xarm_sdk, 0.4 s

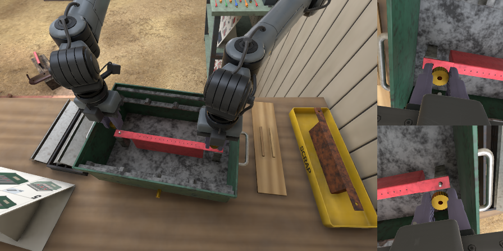R 290 -225 174, 0 0 -100, -8 -100 0, 24. L 330 68 174, 0 0 -100, -9 -100 0, 24. Base. Camera 558 24 640, -51 -6 -86, -9 100 -1
right.set_servo_cartesian([290.0, -224.8, 174.3, 180.0, 0.0, -4.8])
right.set_gripper_position(214)
left.set_servo_cartesian([329.7, 68.3, 173.7, 179.9, -0.2, -4.9])
left.set_gripper_position(215)
base.move(0.0, 0.0, 0.0)

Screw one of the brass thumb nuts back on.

right.set_servo_cartesian([290.2, -224.9, 174.6, 180.0, 0.0, -4.9])
right.set_gripper_position(0)
left.set_servo_cartesian([315.6, 84.1, 174.8, 180.1, 0.0, -4.9])
left.set_gripper_position(3)
base.move(0.1, 0.0, 0.0)
